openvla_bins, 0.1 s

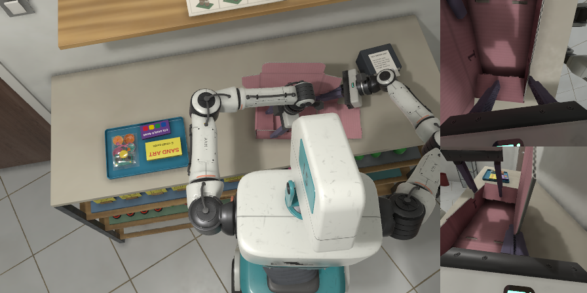R 340 -178 1513, -84 16 52, 4 -93 35, 2. L 184 -81 1471, -25 28 93, 15 96 -25, 78. Base. Camera 2240, -7 -38 -92

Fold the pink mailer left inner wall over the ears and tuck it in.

128 128 128 128 128 128 0 131 129 131 127 141 131 155 128 128 128
